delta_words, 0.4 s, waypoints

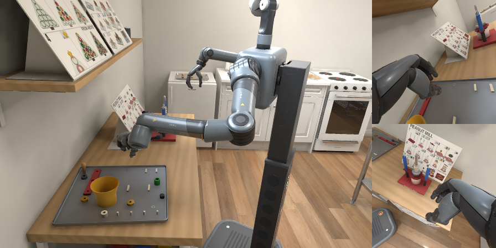R 78 466 1708, 21 94 -27, -98 21 -4, 40, tips 17 18 124, 26 75 125, 6 75 124, -15 75 121. L -226 571 1010, -15 93 34, 58 36 -73, 26, tips 17 -25 124, 25 -68 125, 6 -68 124, -13 -41 67. Base. Camera 739, 1 40 92, 100 -3 0

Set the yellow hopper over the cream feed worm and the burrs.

R right 0 close 1t500500500i500500500m500500500r500500500 L left 37 down 30 near 146 tipaway 2 ccw 2 tipleft 8t500501500i500500500m500501500r500501500 B500500500
